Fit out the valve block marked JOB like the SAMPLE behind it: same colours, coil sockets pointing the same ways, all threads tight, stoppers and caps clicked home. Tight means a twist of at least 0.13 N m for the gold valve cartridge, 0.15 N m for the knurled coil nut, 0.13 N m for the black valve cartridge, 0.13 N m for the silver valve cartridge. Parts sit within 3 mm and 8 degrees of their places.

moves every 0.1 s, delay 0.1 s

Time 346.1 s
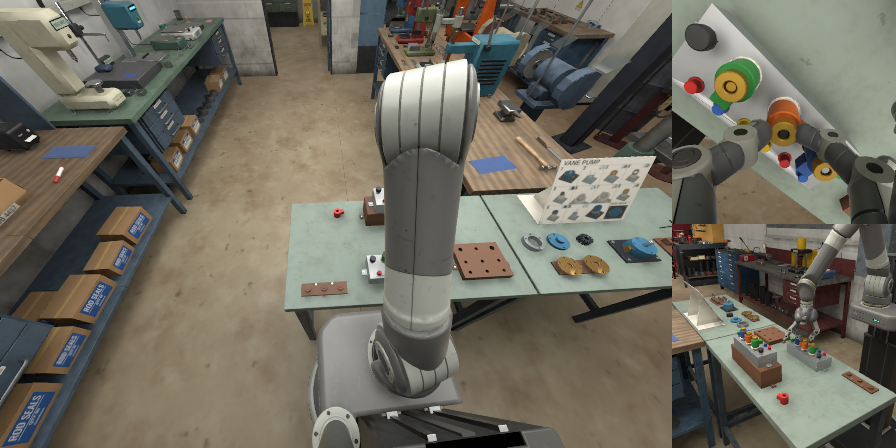C554 R564682354500600500577500564020t500477675i530601674m500520678r470603673e524533313

R500499500500530500500
R500499500500516500500i500498501
hold
hold
hold
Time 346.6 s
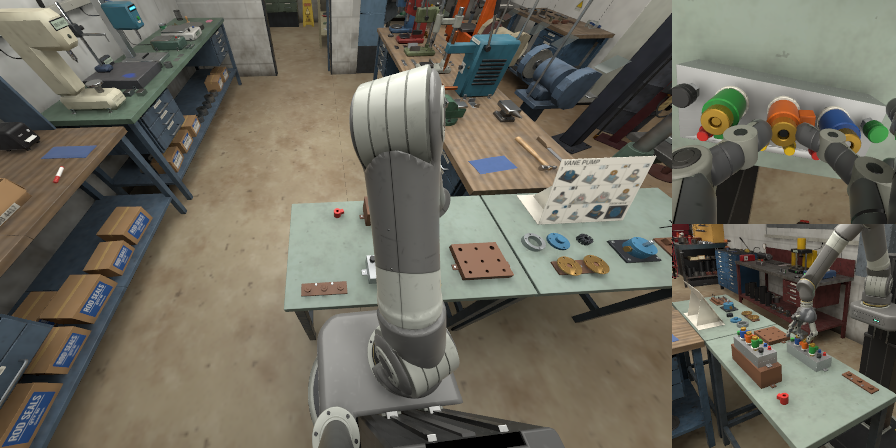C554 R564682355500600500598500521020t500477675i530597676m500520678r470608671e518535315

hold
R500499499
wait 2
Rt500506498m500490497
R500498499500499500500t500499500m500499500
R500498499500495500500t500498500m500501500
R500499500500490500500t500497500m500502500e501500499
R500500500500480500500t500497500m500503499
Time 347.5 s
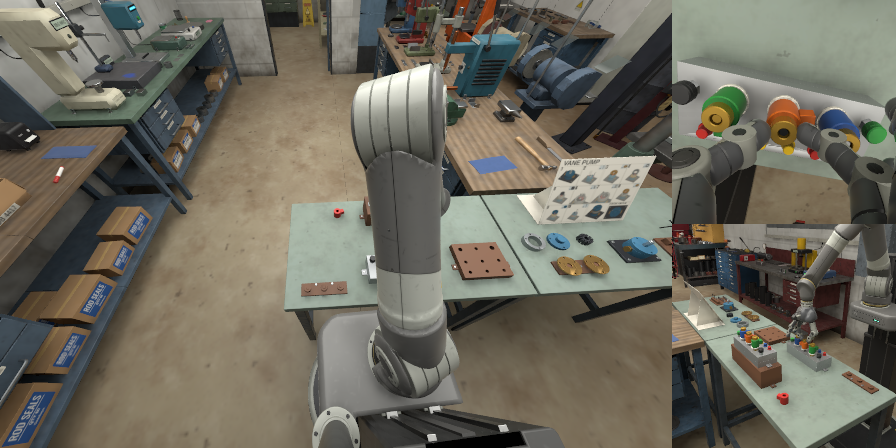C554 R564682354500600500597500525023t500475676i530597676m500522679r470608670e519534315

R499500500500468500500t500497500
R500500500500457500500t500499500
R501500500500450500500m500501500
R500500500500448500500i500510494m500502500r500506496
R500499500500448500500i500516490r500511491
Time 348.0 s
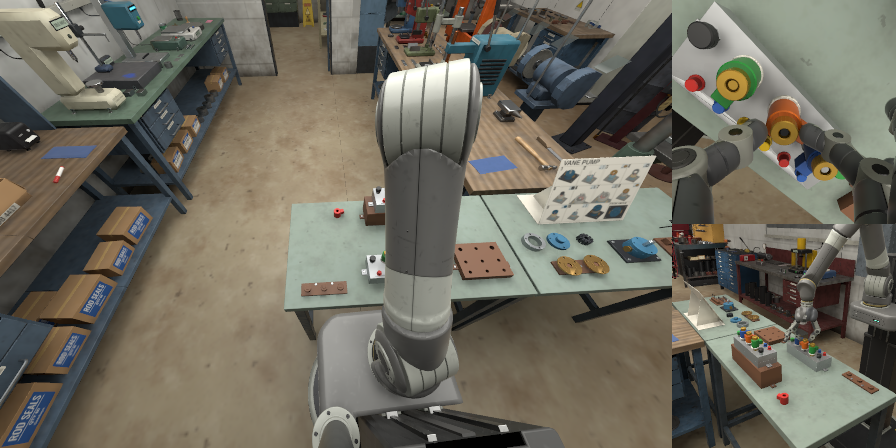C554 R564682354500600500560500580029t500473676i530597676m500525678r470608670e526532312

R500499499500448500500t500499500i500520487
R500500500500447500500i500516489r500507495
R500500500499447500500i500512491r500507495
R500500501500448500500e511498497
R500500500500448500500i500504497r500505496
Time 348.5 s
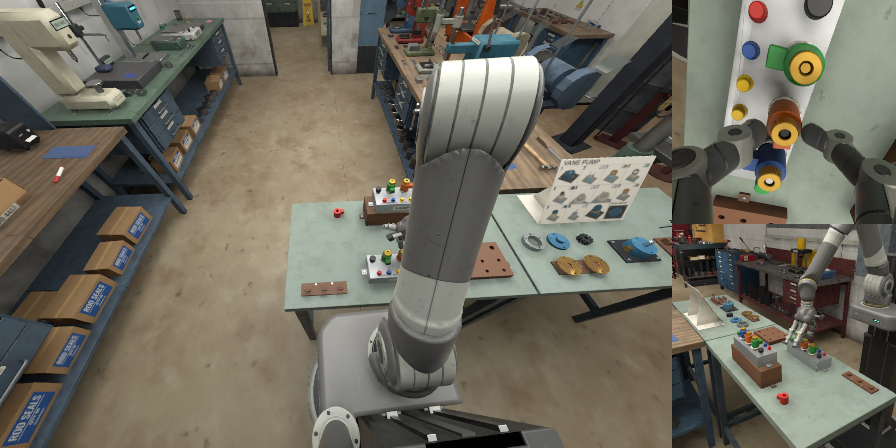C554 R564682354500600500463500593031t500472676i530621660m500526678r470616665e536529309

R500500499500449500500r500507494
R501500500500458500500
R501500500500471500500i500502498
R500500500500485500500
hold
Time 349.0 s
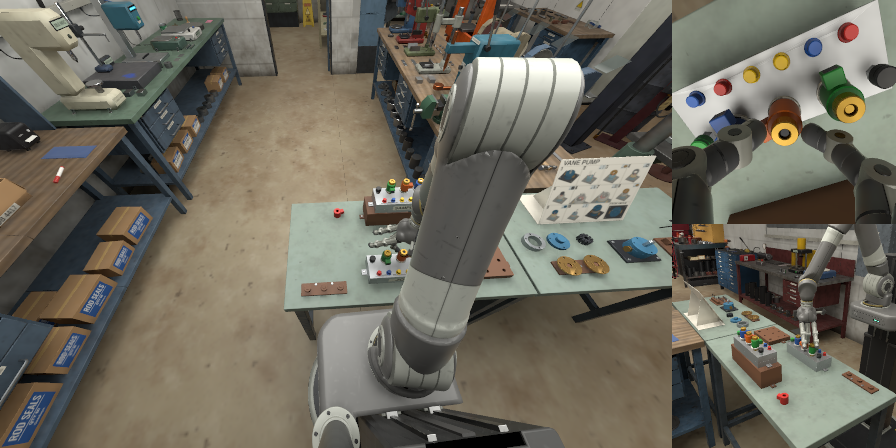C554 R564682354500600500406500534031t500472676i530623659m500526678r470624657e542529307

R500500500500500500500
hold
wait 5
Rt500505500i500502498m500495500
R499500500500501500500
R499500500500504500500t500505500
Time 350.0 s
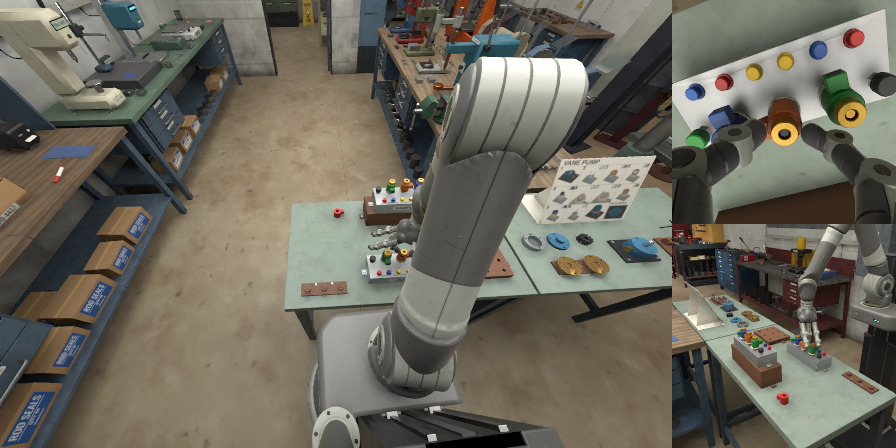C554 R564682354500600500405500531030t500472676i530623659m500525678r470625657e542529307

R500500500500508500500t500505500i500502498m500495500
R500500500500517500500t500501500m500499500
R500500500500528500500t500505498i500501499m500493497r500499501
R500501500500541500500t500509496i500498502m500486494r500495504
R500501500500550500500t500512496i500494505m500482493r500491508
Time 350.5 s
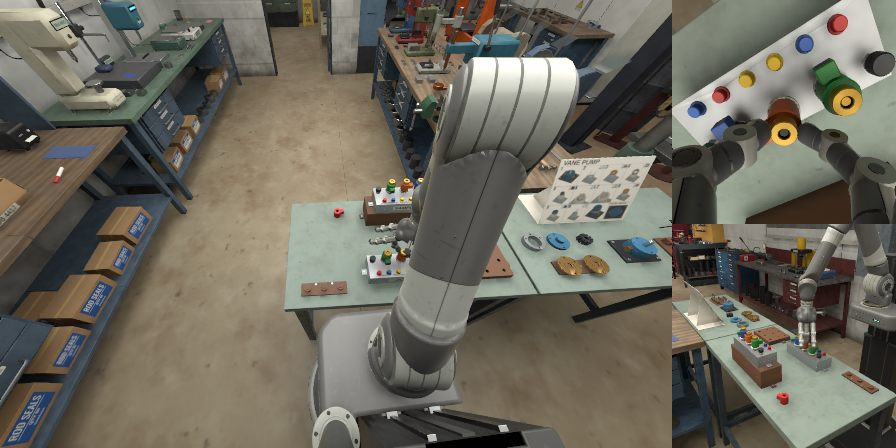C554 R564682354500600500417500555022t500476676i530622660m500522678r470625657e541529308

R500500500500553500500t500511496i500492506
R500500500500554500500i500492506r500492506e482503506
R500500500500554500500i500494504r500492506
R500500500500554500500i500498501r500492505
R500500500500554500500r500493505
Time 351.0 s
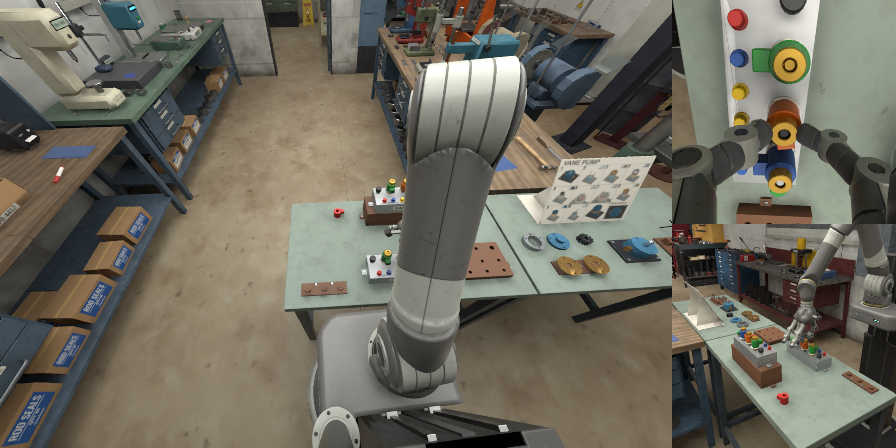C554 R564682354500600500503500600020t500477675i530608670m500521677r470613667e532530311

R500500500500554500500
R500500500500554500500i500504497m500482494r500495503e477507507
R500500500500553500500i500504497r500501500
R500500500500543500500
R500500500500530500500r500499500
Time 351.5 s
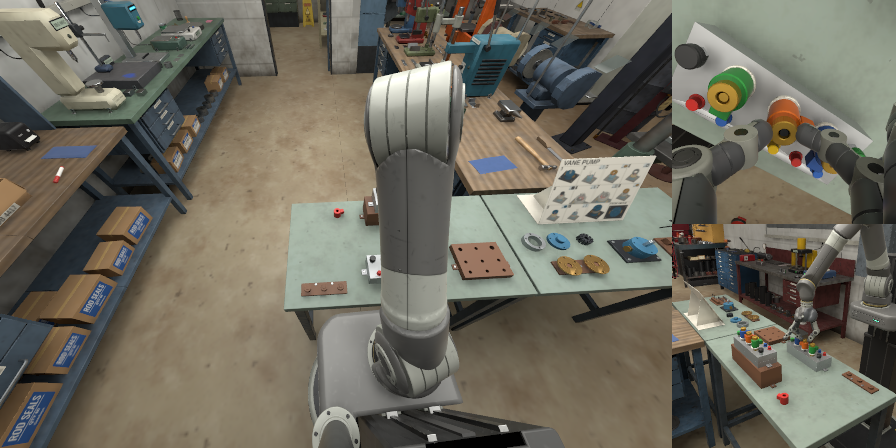C554 R564682354500600500588500548020t500477675i530603674m500521678r470604672e521534314

R501500498500516500500
R500500498500505500500r500496502
Rr500495502
hold
Rt500508497i500505497m500487495
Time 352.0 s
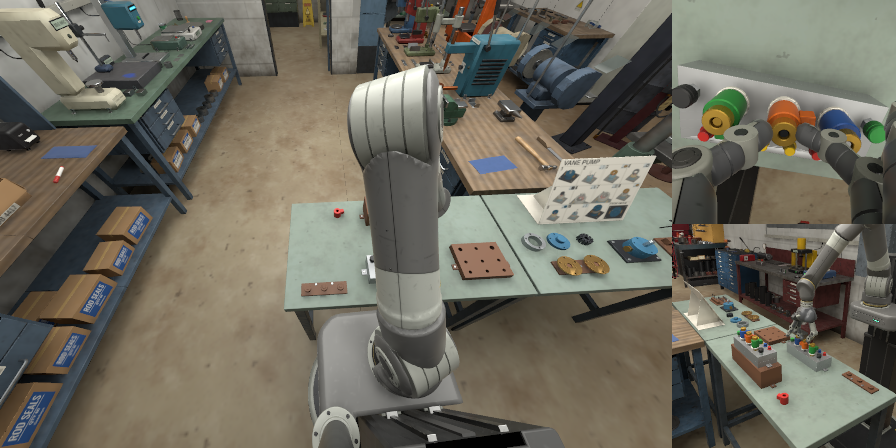C554 R564682355500600500598500521020t500477675i530602674m500520678r470602673e518535315

Rt500503499i500502499m500495499r500502499
R500500499500498500500t500499500i500501500m500501500r500504499
R500500499500495500500t500498500i500499500m500502500r500503499
R500501499500490500500t500497500m500503500
R500501500500478500500t500497500i500498502
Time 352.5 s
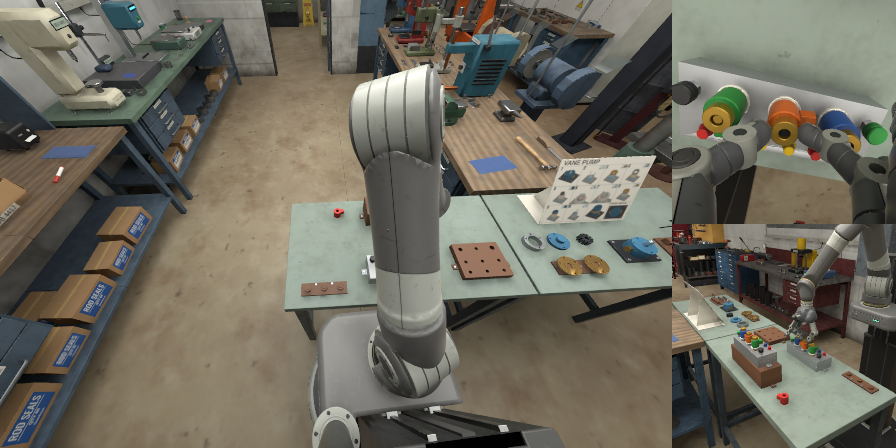C554 R564682354500600500597500525024t500476676i530602674m500523678r470603673e518535315

R500500500500467500500t500497500i500501500m500502500r500504497
R501500500500462500500
R501500500500460500500i500513491r500512492
R500500500500460500500i500515490r500514491
R500500500500462500500i500511492r500513491
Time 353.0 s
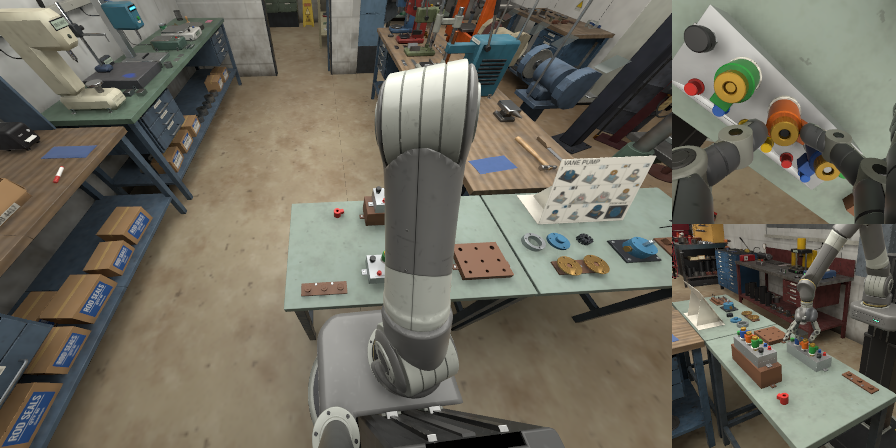C554 R564682354500600500565500576030t500473676i530605672m500525678r470608669e526532313

R500500500500469500500t500499500i500515488m500501500r500509492
R500500501500477500500i500511491r500506495
R500500501500487500500i500510492r500505496
Ri500509492
Ri500505496
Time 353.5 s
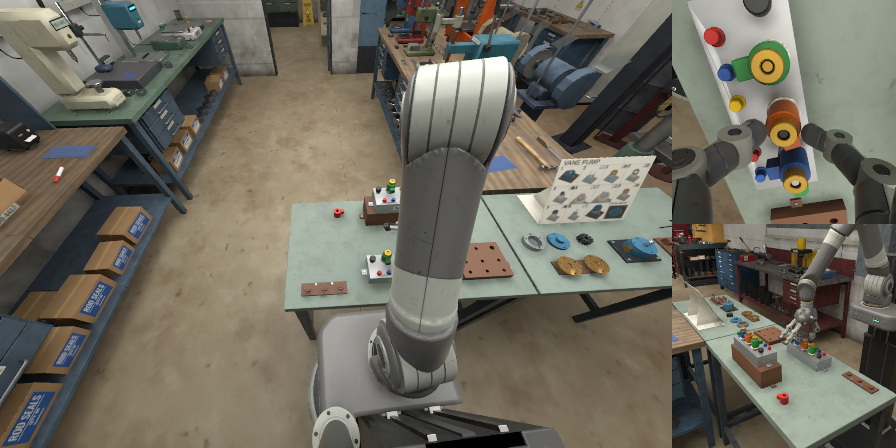C554 R564683355500600500518500598031t500472676i530619662m500526678r470624657e532531311

Ri500503497
Rt500504500m500496500
Rm500495500
Rt500504500m500495500
R500500499500501500500t500504500m500495500
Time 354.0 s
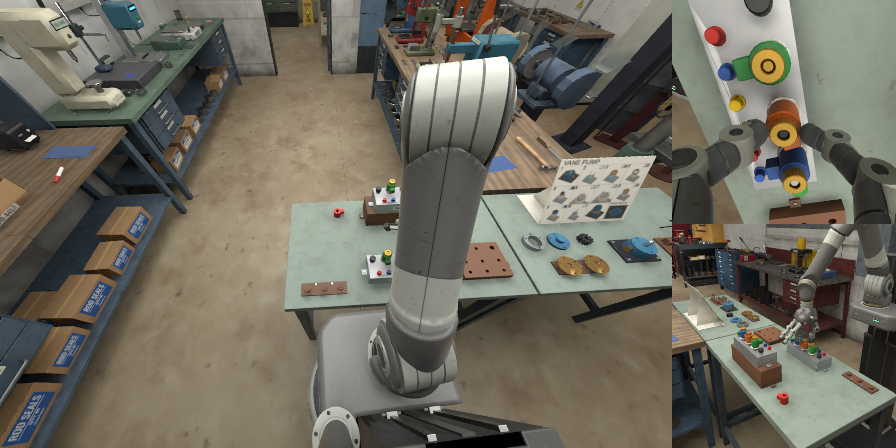C554 R564683355500600500519500598026t500474676i530624657m500523678r470625657e532531311

Rt500501500m500499500
R500500500500501500500t500508497i500497503m500486495r500498502
Rt500516494i500493506m500474488r500495505
R500500500500503500500t500522491i500493506m500466483r500491507
R500499500500507500500t500521491i500492506r500492507
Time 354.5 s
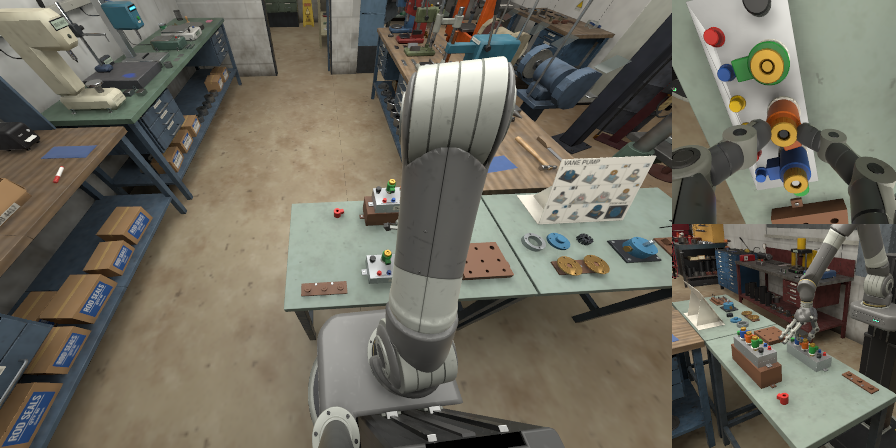C554 R564683354500600500520500598020t500477675i530622659m500520678r470623659e531531311

R500499499500515500500t500521491i500492506m500467484r500492506e491501503
R500499500500521500500i500492506r500492506
R500499500500524500500i500492505r500492505
R500500499500525500500i500492505r500493505
R500500500500525500500i500492505r500494504
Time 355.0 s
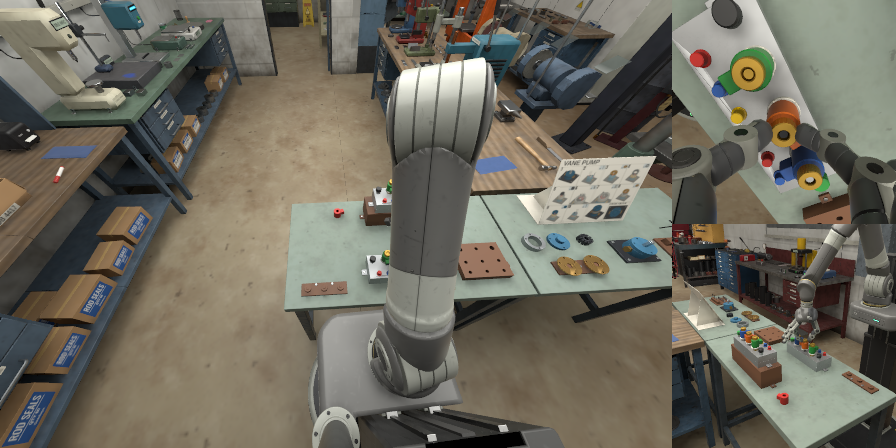C554 R564683354500600500549500587019t500478675i530610669m500520677r470609669e528532313

R500500500499526500500i500492504
R499500500499526500500r500500499
R498500501500525500500i500496502r500501499
R499500501500525500500i500495502r500499500
R500500500500525500500r500495503
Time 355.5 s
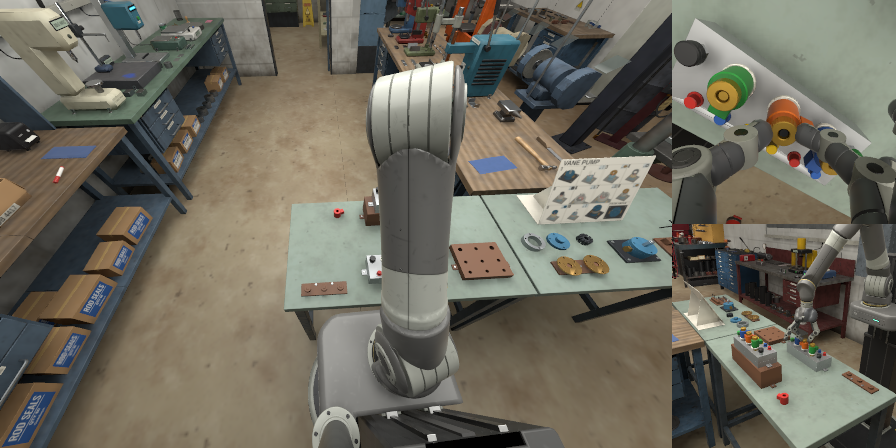C554 R564683354500600500584500555019t500478675i530599674m500520677r470605672e522533314

R500500500500522500500
R500500499500518500500
R500500497500511501500
hold
R500500497
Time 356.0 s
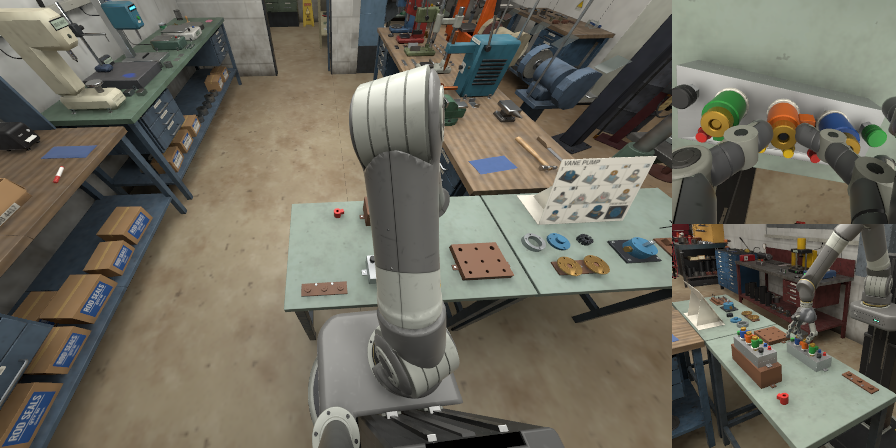C554 R564683355500600501598500522019t500478675i530595676m500520677r470600675e518535316

R500500497499500500500
hold
hold
R500500499500500500500
hold
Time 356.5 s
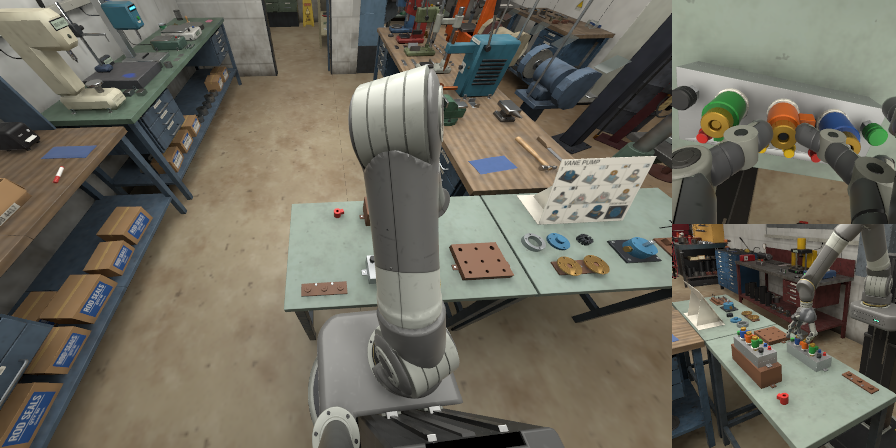C554 R564683355500600500598500521019t500478675i530595676m500520677r470600675e518535316

hold
hold
R500500500500500500500
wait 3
R500500499t500520492m500469485
R500500498t500510497m500484495
R500500496499499501500t500499500m500500501
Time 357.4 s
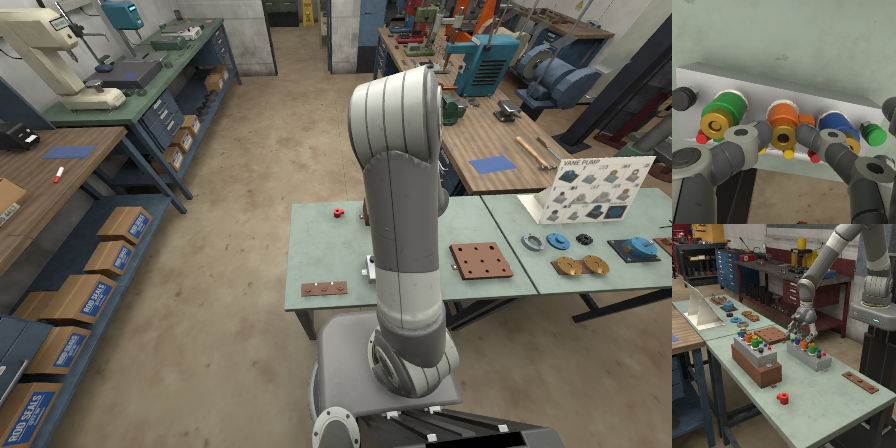C554 R564683355501600501598499521019t500478675i530595676m500520677r470600675e518535316

R500500496499495501500t500498500m500501500
R500500497499489500500t500497500m500502499
R500500499500471500500t500497500m500502499
R500500500500453500500
R501500500500446500500t500499500
